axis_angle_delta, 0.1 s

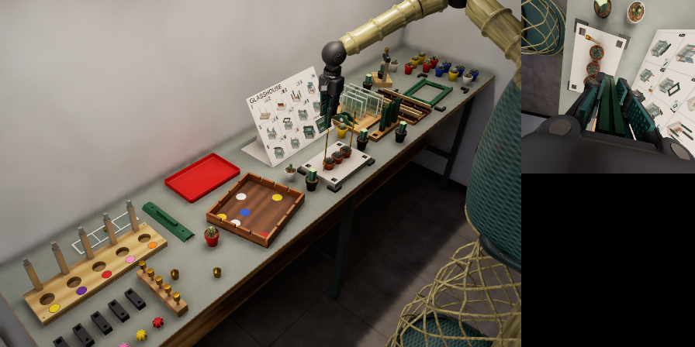R 767 -50 255, -1 -1 -100, 100 -2 -1, 19. Base. Camera -73 1218 1134, 54 -57 -62, -73 -69 0

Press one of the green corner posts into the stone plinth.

position: 0.8 4.4 -2.4; rotation: 0.62 -0.78 0.08 0.4; gripper: 0.0
